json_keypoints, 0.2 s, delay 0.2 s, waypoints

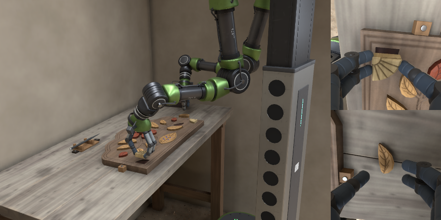R 472 -117 57, 0 0 -100, 45 -89 0, 45, tips 0 -32 145, 12 30 146, -12 30 147. L 247 476 57, 0 0 -100, 98 20 0, 34, tips 0 26 145, 12 -25 146, -12 -25 146. Base. Camera -540 1275 560, 61 -74 -29, -78 -63 -3
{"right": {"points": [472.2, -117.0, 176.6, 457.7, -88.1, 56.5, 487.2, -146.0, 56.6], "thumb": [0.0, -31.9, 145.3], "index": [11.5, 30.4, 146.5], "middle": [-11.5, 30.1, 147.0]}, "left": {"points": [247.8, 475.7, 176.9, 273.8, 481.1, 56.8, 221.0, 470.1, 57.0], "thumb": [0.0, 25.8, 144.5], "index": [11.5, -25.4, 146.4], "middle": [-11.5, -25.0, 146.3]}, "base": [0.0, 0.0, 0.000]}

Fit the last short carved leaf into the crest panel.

{"right": {"points": [470.7, -118.3, 128.6, 461.7, -100.2, 8.5, 480.2, -136.5, 8.6], "thumb": [0.0, -17.6, 143.8], "index": [11.5, 17.6, 145.0], "middle": [-11.5, 16.1, 144.8]}, "left": {"points": [248.0, 474.1, 154.9, 266.9, 479.4, 34.9, 228.0, 471.8, 35.0], "thumb": [0.0, 18.4, 142.7], "index": [11.5, -20.3, 144.7], "middle": [-11.5, -19.2, 145.1]}, "base": [0.8, -0.2, 0.000]}
